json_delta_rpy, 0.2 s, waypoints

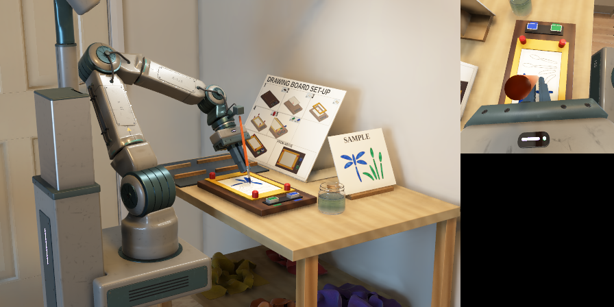R 403 86 75, 14 -57 -81, -97 -25 0, 6. Base. Camera -645 -1563 631, 50 83 -25, 85 -52 -1

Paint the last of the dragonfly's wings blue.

{"arm": {"position": {"x": 3.7, "y": -3.3, "z": -5.1}, "rotation": {"roll": 0.7, "pitch": -0.3, "yaw": 0.3}, "grip": 0.00}, "base": {"forward": 0.0, "left": 0.1, "turn_left": 0.0}}
